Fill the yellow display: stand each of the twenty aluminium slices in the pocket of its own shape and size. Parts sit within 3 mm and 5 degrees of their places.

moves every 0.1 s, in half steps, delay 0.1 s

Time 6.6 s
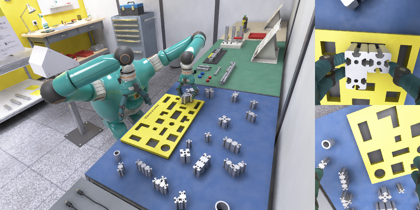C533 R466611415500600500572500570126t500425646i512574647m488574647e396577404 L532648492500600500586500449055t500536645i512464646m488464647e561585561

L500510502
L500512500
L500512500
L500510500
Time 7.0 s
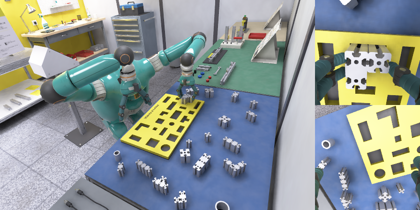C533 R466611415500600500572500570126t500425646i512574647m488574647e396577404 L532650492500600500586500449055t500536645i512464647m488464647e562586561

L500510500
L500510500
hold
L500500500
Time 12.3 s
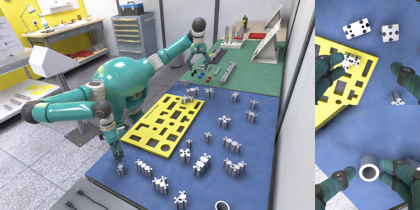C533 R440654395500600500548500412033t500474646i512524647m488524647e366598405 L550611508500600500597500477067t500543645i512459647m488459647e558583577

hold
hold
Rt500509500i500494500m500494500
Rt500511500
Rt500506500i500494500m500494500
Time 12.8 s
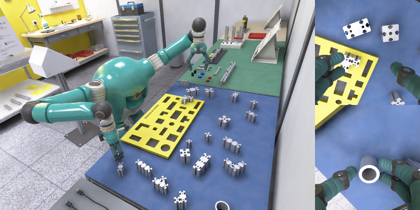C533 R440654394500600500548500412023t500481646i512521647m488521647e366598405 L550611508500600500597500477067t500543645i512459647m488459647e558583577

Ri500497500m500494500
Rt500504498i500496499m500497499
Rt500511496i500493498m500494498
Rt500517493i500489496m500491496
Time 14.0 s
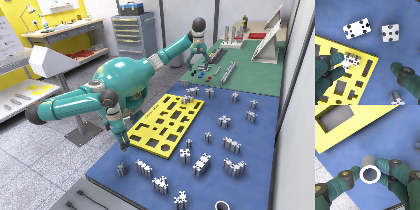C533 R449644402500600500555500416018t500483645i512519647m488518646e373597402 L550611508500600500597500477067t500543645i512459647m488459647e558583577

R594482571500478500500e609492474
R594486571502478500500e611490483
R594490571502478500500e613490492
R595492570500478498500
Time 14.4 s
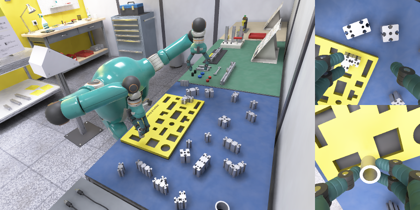C533 R469640417499600500568501427018t500483645i512519647m488518646e396596396 L550611508500600500597500477067t500543645i512459647m488459647e558583577

R595496570500478498500
R592500571500478498500
R594502571500478498500
R585506565500480498500e597498531
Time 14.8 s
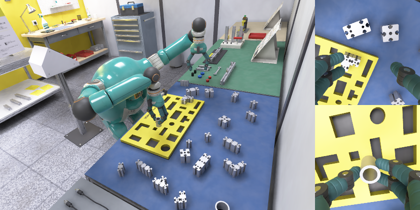C533 R492640435500600500581500441018t500483645i512519647m488518646e428595400 L550611508500600500597500477067t500543645i512459647m488459647e558583577

R571516556500484498500e579500531
R549524536500488498500e553510521
R523526516e523512507 L500500500
R505522503
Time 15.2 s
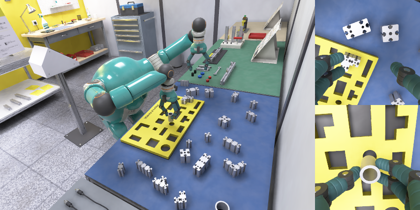C533 R503643443500600500586500448018t500483645i512519647m488518646e439596405 L551611509500600500597500477067t500543645i512459647m488459647e558583577

hold
hold
hold
R498502500
R498508500
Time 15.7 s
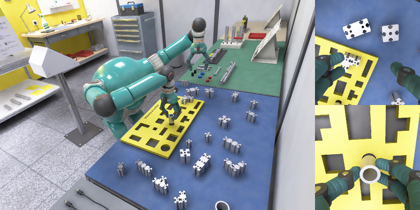C533 R503645443500600500586500448018t500483645i512519647m488518646e440597404 L551611509500600500597500477067t500543645i512459647m488459647e558583577

R500510500499500498500
R500512500
R498512500
R500512498
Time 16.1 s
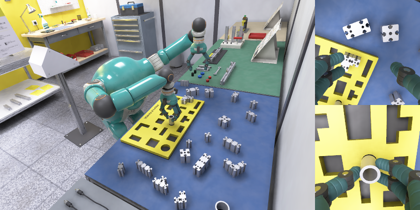C533 R503648443501600499586499448018t500483645i512519647m488518646e439598404 L550611509500600500597500477067t500543645i512459647m488459647e558583577

R500510500
R500510500
R500512500
R500512500
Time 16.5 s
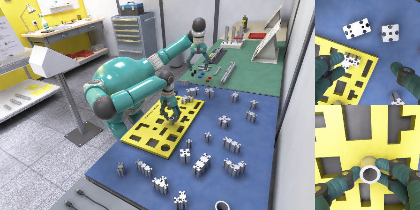C533 R503650443501600499586498448018t500483645i512519647m488518646e439600404 L550611509500600500597500477067t500543645i512459647m488459647e558583577

R500510500
R500508500
R500506500
hold
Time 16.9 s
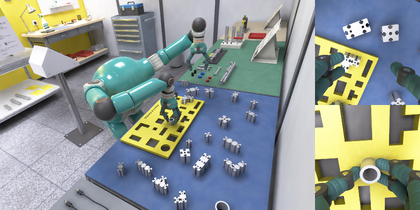C533 R503652443501600499586498448018t500483645i512519647m488518646e439601403 L550611509500600500597500477067t500543645i512459647m488459647e558583577

hold
R500500500t500510497i500491498m500492498
Rt500502499i500498499m500498499
R500498500t500499500i500501500m500501500
R500496500t500498500i500502500m500502500
R500484500t500497500i500503500m500503500
R500470498t500494500i500505500m500505500
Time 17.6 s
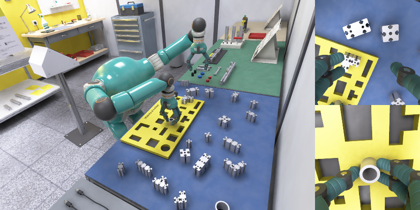C533 R503651443501600499586498448024t500480646i512522647m488521647e439600403 L550611508500600500597500477067t500543645i512459647m488459647e558583577

R505450487500504500500t500494500
R514440468500508500500i500502500
R530450433500516500500m500501500
R544468401500526502500e506486508
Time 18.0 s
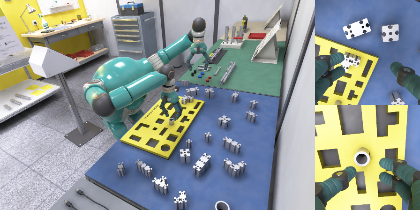C533 R507640436502600500582498443033t500475646i512525647m488525647e439596404 L550611509500600500597500477067t500543645i512459647m488459647e558583577

R550486384501530502500e516494510
R551496380500530502500
R546510390498528501500
R541520405498524500500
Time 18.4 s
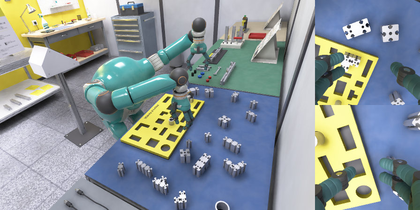C533 R516638414500600500569500428033t500474646i512525647m488525647e442595406 L550611508500600500597500477067t500543645i512459647m488459647e558583577

R526532440498516500500
R510538476498508500500
R503526495
hold
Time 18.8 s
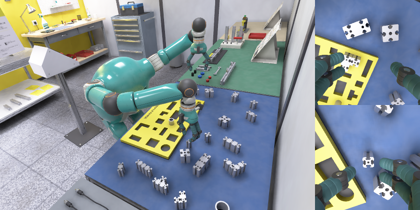C533 R521644403500600500562500421033t500474646i512525647m488525647e448600408 L550611508500600500597500477067t500543645i512459647m488459647e558583577

hold
hold
R500520500t500501500i500499500
R500540500t500505499i500496499m500496499
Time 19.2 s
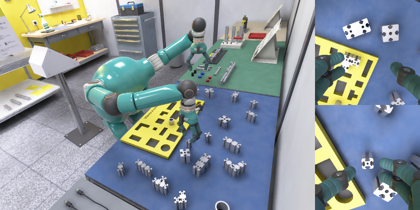C533 R521646403500600500562500421033t500475646i512525647m488525647e447600408 L550611509500600500597500477067t500543645i512459647m488459647e558583577

R500544500t500502500i500497500m500498500
R500534500t500506499i500495499m500496499
R500518502t500499500i500499500m500499500
Ri500501500
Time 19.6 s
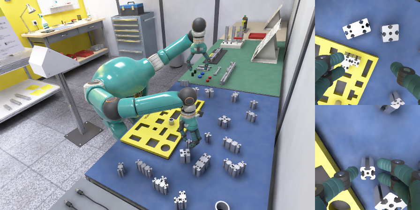C533 R521653403500600500562500421025t500479645i512521646m488522646e447604407 L550611508500600500597500477067t500543645i512459647m488459647e558583577

R500500500
Ri500501500
Rt500504500i500496500m500497500
Rt500508500i500493500m500493500
Rt500504499i500497499m500498499
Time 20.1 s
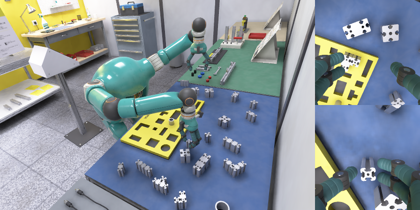C533 R521653403500600500562500421025t500479645i512520646m488520646e447604407 L550611508500600500597500477067t500543645i512459647m488459647e558583577

Rt500502500i500498500m500498500
Rt500499500i500496500m500496500
Rm500497501
Ri500496500m500496500
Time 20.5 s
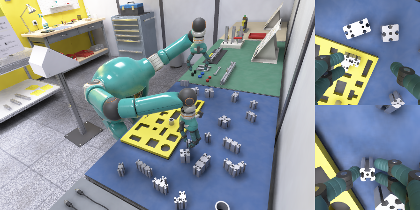C533 R521653403500600500562500421019t500481645i512517646m488517646e447604407 L550611508500600500597500477067t500543645i512459647m488459647e558583577

Rt500503499i500499499m500499499
Rt500509497i500495498m500495498
Rt500515495i500491497m500492497
R500498500t500515494i500490496m500490496
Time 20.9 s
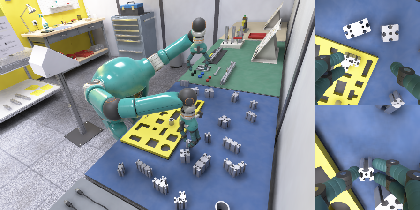C533 R521653403500600500562500421017t500482645i512515646m488515646e447604407 L550611508500600500597500477067t500543645i512459647m488459647e558583577

R500486500i500489496m500489496
R495470503t500511496i500490497m500490497
R479458518500494500500t500508497i500492497m500492497
R457456535500488500500
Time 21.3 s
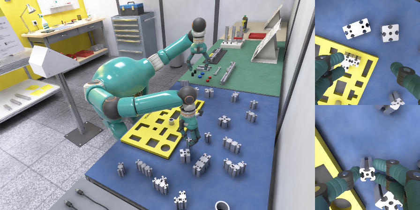C533 R521650404500600500562500421015t500483645i512515646m488515646e447603407 L551611508500600500597500477067t500543645i512459647m488459647e558583577

R436460553500482500500t500509497
R423470564500478500500t500510496e430478473
R416478571502478500500t500512496i500491497m500491497e432482476
R413486572501478502500t500513495i500490496m500490496e439486481
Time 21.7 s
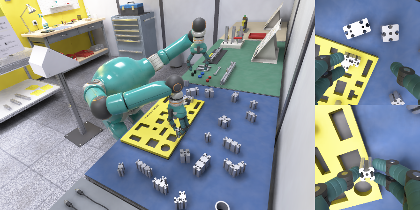C533 R506641416501600499572499431015t500483645i512515646m488515646e431597401 L550611508500600500597500477067t500543645i512459647m488459647e558583577

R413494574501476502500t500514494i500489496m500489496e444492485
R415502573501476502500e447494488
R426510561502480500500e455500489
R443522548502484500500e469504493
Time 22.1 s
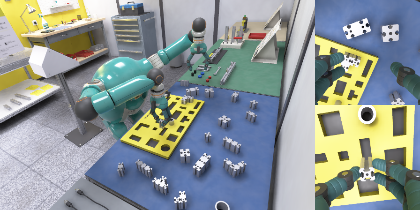C533 R487641431501600499583499445014t500483645i512515646m488515646e420596398 L550611508500600500597500477067t500543645i512459647m488459647e558583577

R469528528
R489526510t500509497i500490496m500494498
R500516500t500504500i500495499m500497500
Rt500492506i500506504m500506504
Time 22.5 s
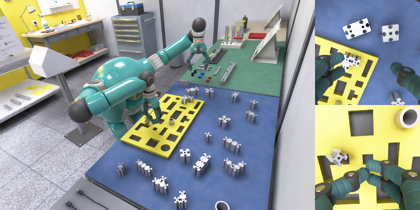C533 R481646436500600500586499449000t500495640i512505643m488506643e418597397 L551611508500600500597500477067t500543645i512459647m488459647e558583577

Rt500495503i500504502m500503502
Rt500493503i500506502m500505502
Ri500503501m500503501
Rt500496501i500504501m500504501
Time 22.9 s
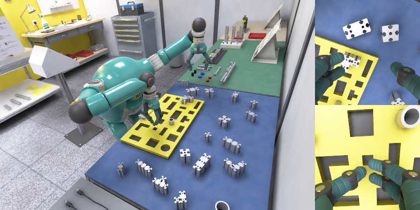C533 R481646436500600500586500449003t500489644i512510645m488509646e418597397 L550611509500600500597500477067t500543645i512459647m488459647e558583577

R500492500t500489501i500511501m500512501
R500482500t500488500i500512500m500512500
R500466500t500491500i500510500
R500452500m500505500
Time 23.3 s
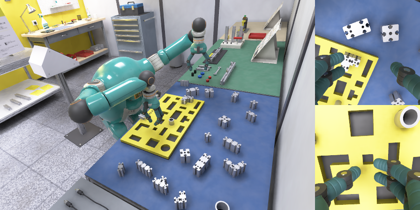C533 R481644436500600500586500449026t500478645i512520646m488521646e418596397 L550611508500600500597500477067t500543645i512459647m488459647e558583577

R496456507499516504500
R492472517498538510500
R491488522498552516500e520476511
R488496524498556516500
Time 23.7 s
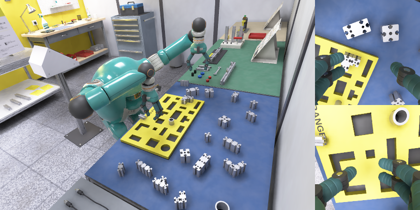C533 R480636438496600499575503434032t500475645i512524646m488524647e421591400 L550611508500600500597500477067t500543645i512459647m488459647e558583577

R486498523498560516500
R486498525498562518500
R488498524498560518500
R488500524496558516500e512482511
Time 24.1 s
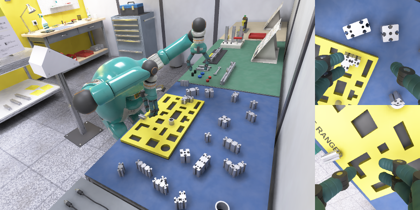C533 R477635443485599502543508410032t500475645i512524646m488524647e424588401 L550611508500600500597500477067t500543645i512459647m488459647e558583577

R486500523496558516500e504480509
R486498523498558516500e504486507
R486498523498560516500e501490504
R486498523498562518500e497490503
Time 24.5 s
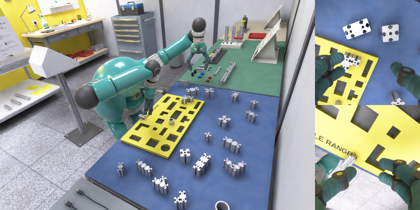C533 R474635448475596508500508400032t500475645i512524646m488524647e426585403 L550611509500600500597500477067t500543645i512459647m488459647e558583577

R486498523498560518500e497488505
R487500522498558516500e489490502
R487506522499554514500
R485518521499548514500
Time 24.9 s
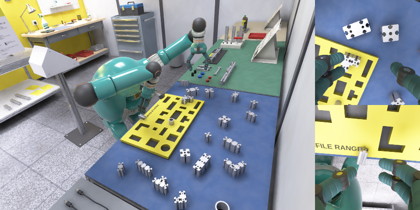C533 R471635453469593519455503411032t500475645i512524646m488524647e425583404 L551611509500600500597500477067t500543645i512459647m488459647e558583577

R488536518498532510500
R491548512499514504500
R492546506
R495536503
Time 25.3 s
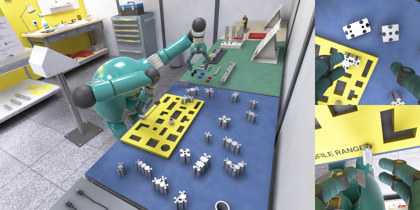C533 R468641457468591525435498424032t500475645i512524646m488524647e423585403 L550611509500600500597500477067t500543645i512459647m488459647e558583577

R498520501
hold
hold
R495508503e498496501
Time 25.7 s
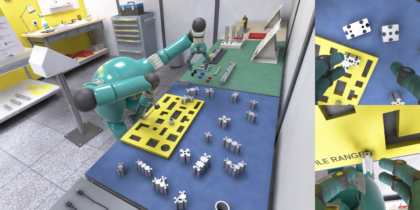C533 R468646457468591525435498424032t500475645i512524646m488524647e424587402 L550611508500600500597500477067t500543645i512459647m488459647e558583577

R493518504
R490524506
R492526506
R492522506
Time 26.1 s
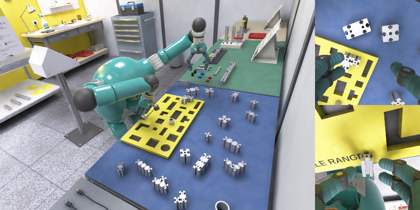C533 R466650459468591525435498424032t500475645i512524646m488524647e424588401 L550611509500600500597500477067t500543645i512459647m488459647e558583577

R495516505
hold
hold
hold
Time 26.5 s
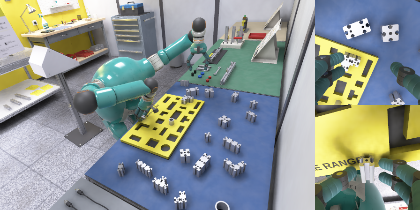C533 R465653459468591525435498424032t500475645i512524646m488524647e424589401 L550611508500600500597500477067t500543645i512459647m488459647e558583577

Rt500508500i500493500m500492500
Rt500512500i500489500m500488500
Rt500510500i500489500
Rt500504499i500497500m500497499
Rt500508496i500495498m500494497
